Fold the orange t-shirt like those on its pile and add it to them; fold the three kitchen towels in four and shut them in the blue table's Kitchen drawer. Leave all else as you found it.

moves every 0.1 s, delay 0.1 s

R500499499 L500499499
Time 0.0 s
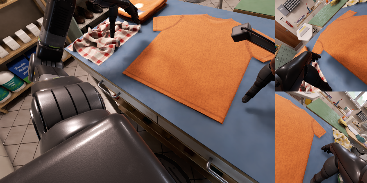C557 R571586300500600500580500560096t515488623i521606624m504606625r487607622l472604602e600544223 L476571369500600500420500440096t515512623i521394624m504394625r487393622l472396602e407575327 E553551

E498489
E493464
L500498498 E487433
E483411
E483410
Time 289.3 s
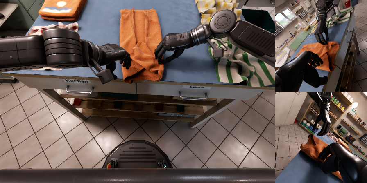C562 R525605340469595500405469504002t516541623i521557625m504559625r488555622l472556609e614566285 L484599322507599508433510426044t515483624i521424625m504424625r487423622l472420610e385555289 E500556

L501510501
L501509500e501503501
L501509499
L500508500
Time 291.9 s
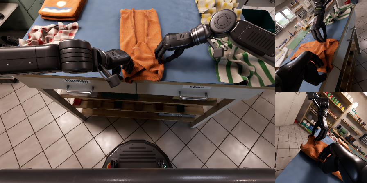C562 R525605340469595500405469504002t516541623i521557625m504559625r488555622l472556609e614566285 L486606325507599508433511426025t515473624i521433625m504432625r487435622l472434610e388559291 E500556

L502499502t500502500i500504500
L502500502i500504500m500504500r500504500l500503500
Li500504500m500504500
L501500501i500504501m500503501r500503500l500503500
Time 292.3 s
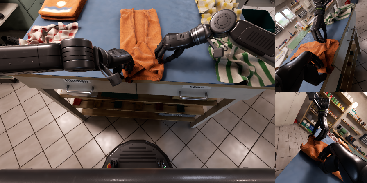C562 R525605340469595500405469504002t516541623i521557625m504559625r488555622l472556609e614566285 L487606326507599508433511426022t515474624i521438625m504437624r487439622l472437610e389559292 E500556

L501500501m500503501
L501500501i500504500m500504501r500503500l500504500
Lt500499500m500499500r500504500l500504500
Lt500494500i500504499m500500499r500506500l500505500
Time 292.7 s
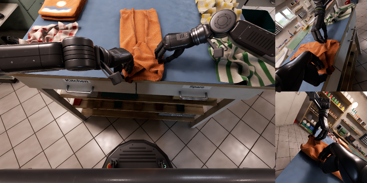C562 R525605340469595500405469504002t516541623i521557625m504559625r488555622l472556609e614566285 L488606326507599508433511426018t515475624i521443626m504441625r487442622l472440610e389559292 E500556

L500500499t500489498i500506498m500501499l500504500
Lt501488498i500507498m500503500
Lt501490498i500506498m500503500r500502500l500503500
Lm500503500r500502500
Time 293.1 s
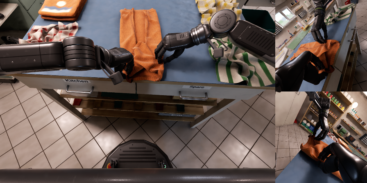C562 R524605340469595500405469504002t516541623i521557625m504559625r488555622l472556609e614566285 L488606326507599508433511426005t516465623i521447624m504443624r487447622l472445610e389559292 E500556

Lt500495499i500505499m500503500r500503500l500503500
Lt500494499
Lt500494498i499506498m500503499r500503500l501502499
Lt500493498i499507498m500503499l501502499
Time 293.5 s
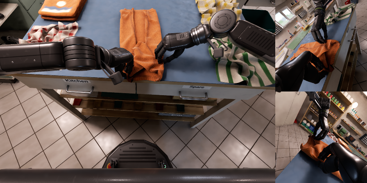C562 R525605340469595500405469504002t516541623i521557625m504559625r488555622l472556609e614566285 L488606326507599508433511426002t515464623i521448625m504446624r487451622l473449609e389559292 E500556

Lm500503499r500502500l500502500
hold
Lt501492498i500507498m500503500r500502500
Ll500501500
Lm500503499
Lt501490497i499508497
Lm500503499
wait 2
L497500499500499500500
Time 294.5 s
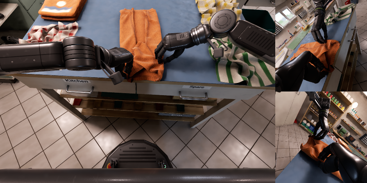C562 R525605340469595500405469504002t516541623i521557625m504559625r488555622l472556609e614566285 L488606326507599508433511426001t515465624i521449626m504448625r487454622l472451609e389559292 E500556

L495499499500498500500
L493499498500498500500
L493499498500498500500
L493498498500498500500
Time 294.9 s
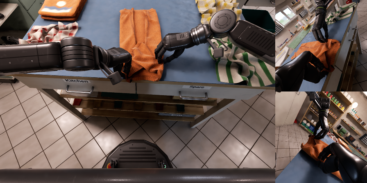C562 R524605340469595500405469504002t516541623i521557625m504559625r488555622l472556609e614566285 L486606326507599508435511425001t515465624i521449626m504448625r487454622l472451609e388559291 E500556

L494498499500498500500
L494497499500498500500
L494497499
L493497498500498500500
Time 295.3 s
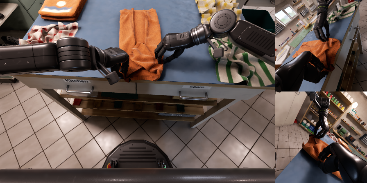C562 R524605340469595500405469504002t516540623i521558625m504559625r488555622l472556609e614566285 L484605326507599508437511423001t515465624i521449626m504448625r487454622l472451609e386559290 E500556

L493498498m501503499
L494498498500498500500
L494498499
L496498499
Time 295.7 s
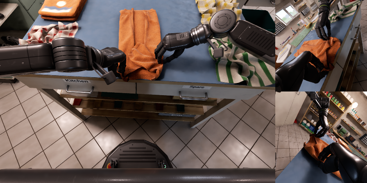C562 R524605340469595500405469504003t516540623i521558625m504559625r488555622l472556609e614566285 L481605326507599508439511422001t515465624i521449626m505447626r487454622l472451609e385558288 E500556

hold
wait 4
R499499499500500499500
R499499500500500498500
R498498499500500497500t500501500i500498500r500501500l500501500
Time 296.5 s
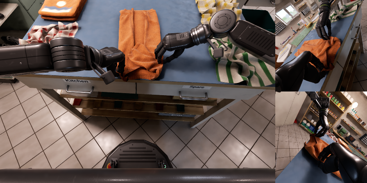C562 R524605340470595500405470504003t516540623i521558625m504559625r488555622l472556609e613565285 L481605326507599508439511422001t515465624i521449626m505447626r487454622l472451609e384558288 E500556

R499498499500500497500t499495501i500502500m500502500r500505500l500505500
R499498499500500497500t499491501i500505500m500505500r500508500l500506500
R499498499500500497500t499493501i500503500m500503500r500506500l500506500
R498498499500500497500t500491501i500507501m500506501r500508500l501508500
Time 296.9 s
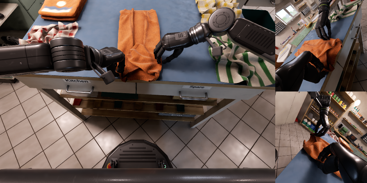C562 R524605340474596500404474504012t515534624i521561625m504562625r488561622l472561609e613564286 L481605326507599508439511422001t515465624i521449626m505448625r487454622l472451609e384558288 E500556

R498498499500499497500t500496500i500503500m500503500r500504500l500505500
R499497499500500497500t500493500i500507500m500507500r500507500l500508500
R500496499500500497500t500498500i500501500m500501500r500501500l500502500
R500494498500503497500t500494500i500505500m500505500r500505500l500505500
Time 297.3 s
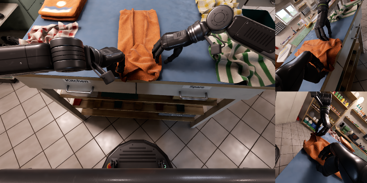C562 R524604340477597500403477504025t515527624i521567625m504567625r488568622l472570610e612562287 L481605326507599508439511422001t515465624i521449626m505448625r487454622l472451609e384558288 E500556

R500492498499506497500t500497500i500502500m500502500r500502500l500502500
R500488497499508497500t500495500i500505500m500505500r500505500l500505500
R500485496499508497500t500498500i500502500m500502500r500502500l500502500
R500483496499508497500t500496500i500504500m500504500r500504500l500504500
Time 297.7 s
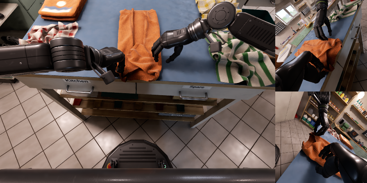C562 R524601339482598500402482511033t514523624i521571625m504571625r488572622l472574610e613559287 L481605326507599508439511422001t515465624i521449626m505448625r487454622l472451609e384558288 E500556

R500483495499509498500
R500486495499508498500t501496500i500503500m500503500r500503500l500503500
R500490494499508498500e504488497
R499494494499510498500
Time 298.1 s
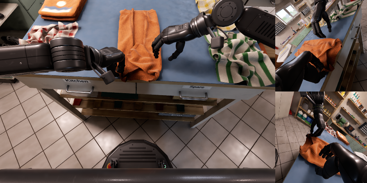C562 R524595338485599501404485522040t515519624i521574625m504575625r488575622l472577610e615555286 L481605326507599508439511422001t515465624i521449626m505448625r487454622l472451609e384558288 E500556

R498497493500513498500i500501500m500501500r500501500l500501500
R497499491500514498500
R496500490500514499500
R496501489500514499500
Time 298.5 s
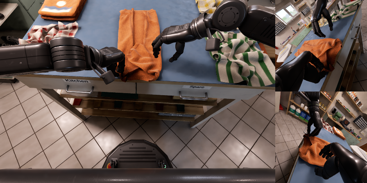C562 R524595335488599502409488538042t515518624i521575625m504576625r488576622l472578610e617551283 L481604326507599508439511422001t515465624i521449626m505448625r487454622l472451609e384558288 E500556

R495502488501514498500
R494503487501514498500
R493504486501514499500
R493506485500514499500
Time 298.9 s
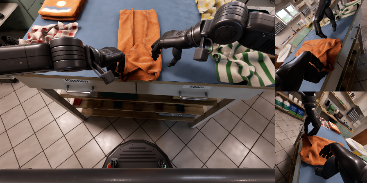C562 R522596331490599505417489555042t515518624i521576625m504576625r488576622l472578610e618550283 L481604326507599508439511422001t515465624i521449626m505448625r487454622l472451609e384558288 E500556

R493506485500513499500
R495505490500508499500
hold
hold
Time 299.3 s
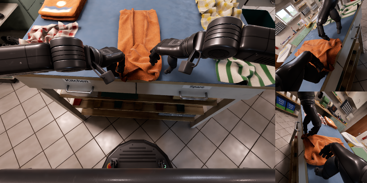C562 R520598327492599507426489566042t515518624i521576625m504576625r488576622l472578610e617551284 L481604326507599508439511422001t515465624i521449626m505448625r487454622l472451609e384558288 E500556

R500499499500500500500
hold
hold
R500504499e500499500
R499509498
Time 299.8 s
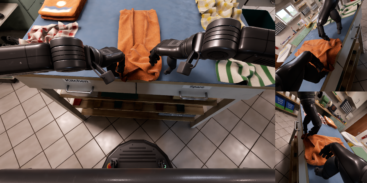C562 R520599327492599507426490566042t515518624i521576625m504576625r488576622l472578610e617551284 L481604326507599508439511422001t515465624i521449626m505448625r487454622l472451609e384558288 E500556

R499513499
R498513499
R499511499
R499510499
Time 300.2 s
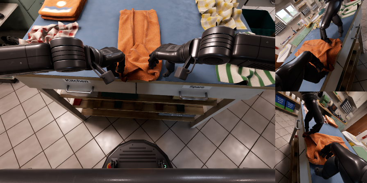C562 R519604327492599507426490566042t515518624i521576625m504576625r488576622l472578610e616554284 L481605326507599508439511422001t515465624i521449626m505448625r487454622l472451609e384558288 E500556

R499507499
R498505499r500498500l500499500
Rt500504500i500498500m500499500r500494500l500494500
R498501500t501508499i500496499m500498499
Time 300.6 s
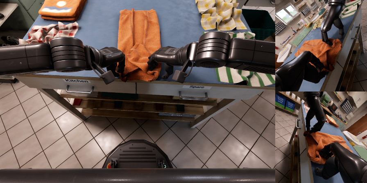C562 R519606327492599507426490566043t514518624i521575625m504576625r488574622l472576610e616555285 L481605326507599508439511422001t515465624i521449626m505448625r487454622l472451609e384558288 E500556

R498501501t501511499i499495499m500497499
R498501501t501507500m500498500r500498500
R498500501t500507499i500496500m500497500r500498500l500498500
R498500501t500503500i500498500r500498500l500497500
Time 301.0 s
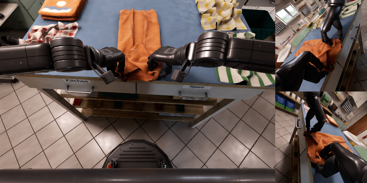C562 R518606327492599507426490566030t515526623i521570624m504572625r488569622l472572610e615555285 L481605326507599508439511422001t515465624i521450626m505448625r487454622l472451609e384558288 E500556

R498500501t500507499i500496500m500496500r500497500
R498499501t500506499i500496500r500497500l500497500
R498499501i500496500m500497500r500497500l500497500
R498499501t500504499i500496500m500497500r500497500l500497500
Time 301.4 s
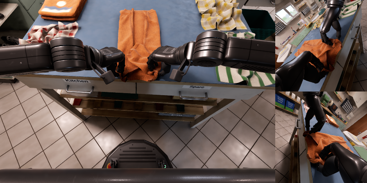C562 R517606328492599507426490566018t516534622i521566625m504568624r488566622l472568610e615555286 L481605326507599508439511422001t515465624i521450626m505448625r487454622l472451609e384558288 E500556

R498499501t500503500i500496500m500497500r500497500l500497500
R498499501t500503500m500497500r500497500l500497500
R498499501t500503500i500497499m500497500r500497500l500497500
R498499501t500503499i500497499m500497500r500497500l500497500
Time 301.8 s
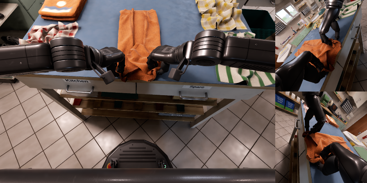C562 R517606329492599507426490566011t516537622i521562624m504564624r488562622l472564610e614555287 L481605326507599508439511422001t515465624i521449626m505448625r487454622l472451609e384558288 E500556

R498499501t500503499i500497499r500497500l501497500
R498499501
R498499501t500502500i500498500m500499500
R498499501
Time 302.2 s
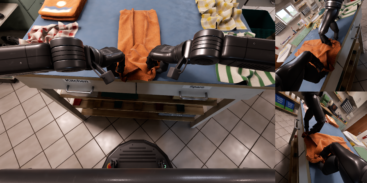C562 R516606330492599507426490566006t516539621i521559624m504562624r488559622l473561610e613555288 L481605326507599508439511422001t515465624i521450626m505448625r487454622l472451609e384558288 E500556

R498499501t500502500m500499500r500499500l500499500
Rt500503500i500498500m500499500r500498500l500498500
Rm500499500
Rt500503499i500497500m500498500r500498500
R500500500t500504499r500498500l500498500
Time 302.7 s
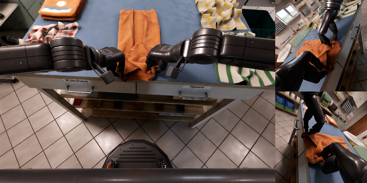C562 R515606330492599507426490566003t516540622i521558624m504559624r488557622l473559610e613555288 L481605326507599508439511422001t515465624i521449626m505448625r487454622l472451609e384558288 E500556

R499500500i500497499m500498500
Ri500497499
Rt500504499i500497499m500498500r500499500l500499500
hold
Rt500505498i500496499r500499500l500499500
Rr500499500
hold
Rm500498500
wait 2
Rl500499500
hold
Rr500499500
hold
R500499500 L500498499500499500500
R501494501500502500500 L500493501
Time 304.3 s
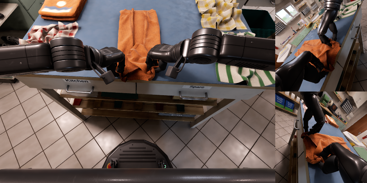C562 R515606330492599507426489566002t516540622i521557624m504558625r488554622l473556610e613555288 L481605326507599508439511422001t515465624i521449626m505448625r487454622l472451609e384558288 E500556

R502488502500504500500 L500488502500498501500
R503484502500505499500 L500484504500498501500e503488504
R503483502499505499500 L500484504499497501500e504487505
R503483502499505499500 L500483504499497500500
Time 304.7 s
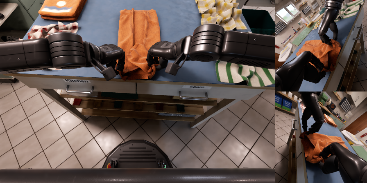C562 R516603331493600507429490570002t516540622i521557624m504558625r488554622l473556610e612553289 L481601327506600508441510420001t515465624i521450626m505448625r487454622l472451609e385555289 E500556

R503483502499505500500 L500484503499497500500
R502483502500505500500 L500483504
R503483502500505499500 L500484504500498501500
R503483502500505499500 L500484504499497501500
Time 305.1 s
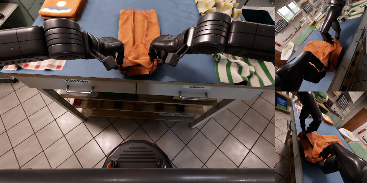C562 R517596332494600507434491575002t516540622i521557624m504558625r488554622l473556610e612550289 L481595329505600507443509418001t515465624i521450626m505448625r487454622l472451609e386551290 E500556

R503483502499505499500e498488502 L500484504499497501500
R503484502499506499500e498488502 L500484504499497501500
R502485502499505499500e498489502 L499485503
R502489501 L499489502500498500500
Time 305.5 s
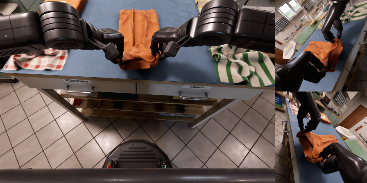C562 R518590333496600506440493579002t515540622i521557624m504558625r488554622l473556610e611546290 L481589331503600506446507416001t515465624i521450625m505448625r487454622l472451609e388548292 E500556

R501494500500501500500
hold
hold
hold
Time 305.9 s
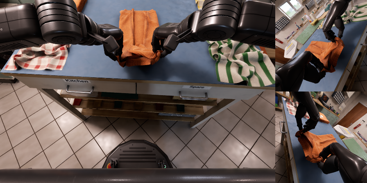C562 R519588334496600506441493580002t515540622i521557624m504558625r488554622l473556610e611545290 L481587331504600506447507415001t515465624i521450626m505448625r487454622l472451609e388548292 E500556

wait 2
R500493503499501499500 L500493504499500501500
R500487508 L500486509498500501500
R500482511498502499500 L500482512498499501500
R500482511498501498500 L500483512498499501500
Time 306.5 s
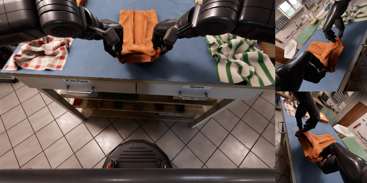C562 R519585336497600504442495581002t515540622i521557624m504558625r488554622l473556610e610543291 L481583334503600504448505415001t515465624i521450625m505448625r487454622l472451609e389545293 E500556

R500482511498501498500 L500482512498499502500
R500482511498501498500 L500482512498499502500
R500482510498502498500 L500482511497499502500
R500482510498502498500 L500482511
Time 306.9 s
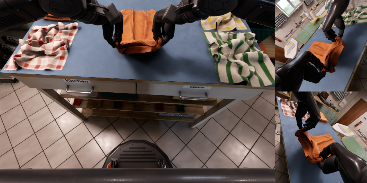C562 R519578341500600501443499582002t515540622i521557624m504558625r488554622l473556610e607539293 L481577339500600501449501414001t515465624i521450625m505448625r487454622l472451609e393542295 E500556

R500482511498502499500 L500482511498500501500e507489504
R500483511497502499500 L500482511498499501500e508487504
R500482511498501498500 L500482511497499502500
R500482510498501498500 L500483511498499502500
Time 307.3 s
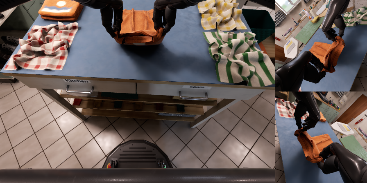C562 R519572345502600497445503584002t515540622i521557624m504558625r488554622l473556610e603536295 L481570343498600497450497414001t515465624i521450625m505448625r487454622l472451609e396537297 E500556

R500482510498501498500 L500483512498499502500
R500484510498502498500 L500483511498499501500
R500489506 L500488507
R500495502
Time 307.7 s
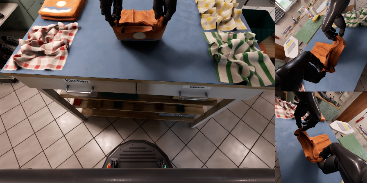C562 R519566349504600495447507585002t515540622i521557624m504558625r488554622l473556610e600533297 L481565347497600494450493413001t515465624i521450625m505448625r487454622l472451609e399534299 E500556

R500498499500500500500 L499499499500500501500
hold
hold
hold
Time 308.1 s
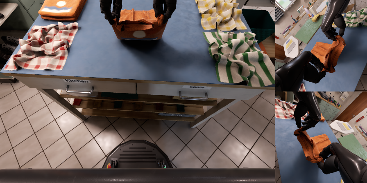C562 R519566349504600494447507585002t515540622i521557624m504558625r488554622l473556610e600533297 L480565348496600494451493413001t515465624i521450625m505448625r487454622l472451609e400534299 E500556

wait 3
B507500500
B519500500
B533499500
L500502505 B544499500
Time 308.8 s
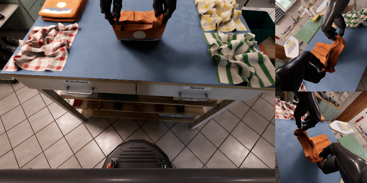C562 R519565350504600495447506585002t515540622i521557624m504558625r488554622l473556610e600533301 L480564348496600495451494413001t515465624i521450625m505448625r487454622l472451609e400534303 E500556

B550499500
B548499500
B542499500
B530499500
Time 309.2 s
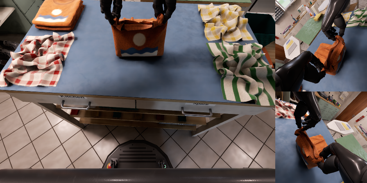C562 R519567349504600494447507585002t515540622i521557624m504558625r488554622l473556610e600533298 L481565348496600493451492413001t515465624i521450625m505448625r487454622l472451609e400534299 E500556

B515500500
hold
hold
hold
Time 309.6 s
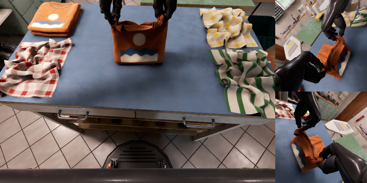C562 R519566348504600495447507585002t515540622i521557624m504558625r488554622l473556610e600532296 L480564346496600494450493413001t515465624i521450625m505448625r487454622l472451609e399534298 E500556

hold
hold
hold
hold
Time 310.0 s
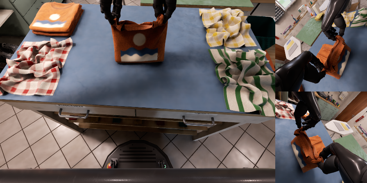C562 R519566349504600494447507585002t515540622i521557624m504558625r488554622l473556610e599533297 L480565348496600494451493413001t515465624i521450625m505448625r487454622l472451609e400534299 E500556

hold
hold
hold
hold
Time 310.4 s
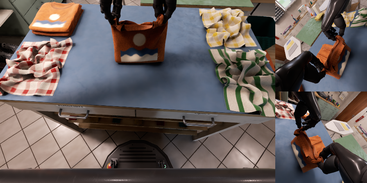C562 R519566349504600495447507585002t515540622i521557624m504558625r488554622l473556610e600533297 L481564348496600494450493413001t515465624i521450625m505448625r487454622l472451609e400534299 E500556

hold
hold
R499500505500499500500 L500500506500501500500
R499501513499499499500 L499501514499501501500
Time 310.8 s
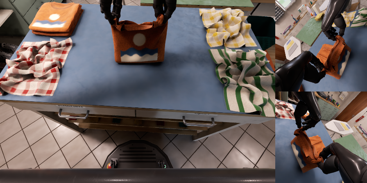C562 R519566349504600494447507585002t515540622i521557624m504558625r488554622l473556610e599533297 L481565348496600494450493413001t515465624i521450625m505448625r487454622l472451609e400534299 E500556

R499502518498498499500 L499503520498502501500
R499503519498498499500 L499504521
R500504518499498499500 L499505520499502500500
R499504517499499499500 L499505519499502501500
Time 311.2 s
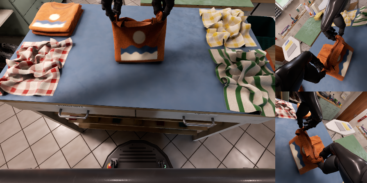C562 R519567356505600492445510583002t515540622i521557624m504558625r488554622l473556610e595534300 L480566355495600492449491415001t515465624i521450625m505448625r487454622l472451609e403536301 E500556

R499505516 L499506518
R499506517 L500506518
R500507517 L500508519500500500500
R500507517500499500500 L500508519
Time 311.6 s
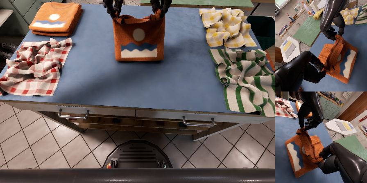C562 R519570363506599491445511583002t515540622i521557624m504558625r488554622l473556610e591536303 L480569363494599491447489416001t515465624i521450625m505448625r487454622l472451609e407537304 E500556

R500509517 L499510519
R500510518500500499500 L499510518500500500500
R499511517 L499512518
R499512517e487503506 L500512518e512503506
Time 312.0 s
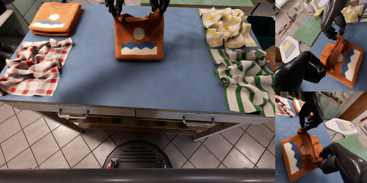C562 R518574370507599490444512582002t515540622i521557624m504558625r488554622l473556610e587538305 L480573371494599490447488416001t515465624i521450625m505448625r487454622l472451609e411540306 E500556

R500513517500500500500 L500513518500499501500
R501514517 L500514518
R500515517 L500516518
R500517517500500500500 L500517519500500500500
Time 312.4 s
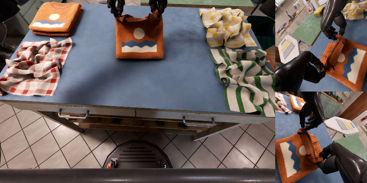C562 R518579377507599490444512582002t515540622i521557624m504558625r488554622l473556610e582540307 L480579378493599489448487416001t515465624i521450625m505448625r487454622l472451609e416542308 E500556

R500517517 L500517519
R500518517 L500518518
R500519517500500499500 L500519517
R500520517 L500520517500500501500
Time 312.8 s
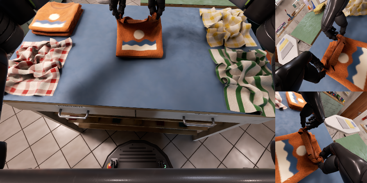C562 R518587384507599489444513582002t515540622i521557624m504558625r488554622l473556610e576544309 L480586386493599489448487416001t515465624i521450625m505448625r487454622l472451609e423546310 E500556

R500521517 L500521518
R500521517 L500522518
R500522517500500500500 L500522518500500500500
R500521516 L500522516
